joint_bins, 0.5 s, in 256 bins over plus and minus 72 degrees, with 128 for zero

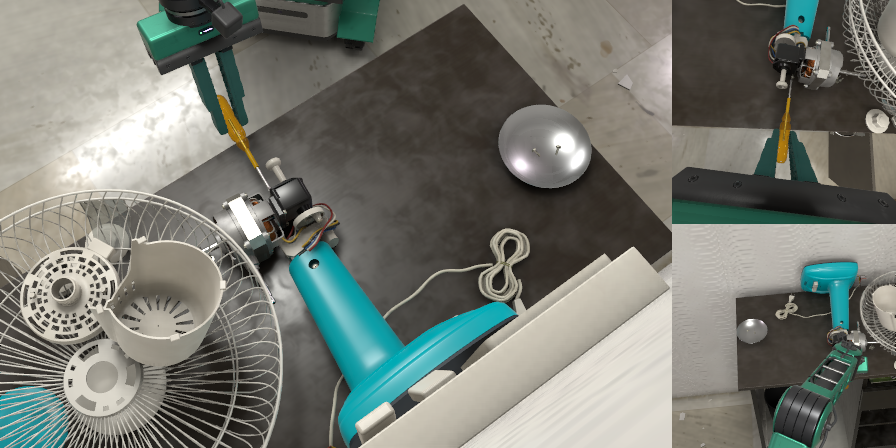R joints -13 38 2 91 -5 31 -22, 971 152 39, 29 17 -94, 63 -78 5, 17. Camera 1404 372 901, -34 -6 -94, -17 98 0

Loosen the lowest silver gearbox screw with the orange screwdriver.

172 162 170 91 83 170 161 16
